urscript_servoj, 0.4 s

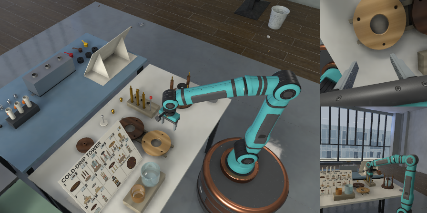R joints -32 -7 115 -1 71 123, 494 273 156, 0 -1 -100, 100 -1 0, 73. Base. Camera 39 1045 1340, 37 -55 -75, -82 -58 2
servoj([-0.5671, -0.1142, 2.0147, -0.0125, 1.2435, 2.1493])
rq_move(85)
set_base([0.000, 0.000, 0.0000])

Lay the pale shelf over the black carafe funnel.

servoj([-0.6937, -0.0602, 2.0354, -0.0025, 1.1679, 2.2709])
